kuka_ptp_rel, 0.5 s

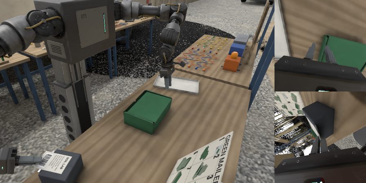R joints 29 81 -130 83 72 39 -7, 247 -508 882, 61 70 -36, -40 -12 -91, 5. L joints 91 27 -110 112 -70 -16 -5, 493 188 942, 17 0 -99, 3 -100 0, 32. Torso joints 820. Base. Camera 784 -698 1483, -41 73 -54, 86 50 2

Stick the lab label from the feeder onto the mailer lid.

R: PTP_REL {A1 -0.03, A2 -0.07, A3 0.07, A4 -0.25, A5 0.11, A6 0.05, A7 0.31}
R: GRIP(0.0)
L: PTP_REL {A1 0.04, A2 -0.15, A3 0.03, A4 -0.18, A5 -0.05, A6 0.14, A7 -0.01}
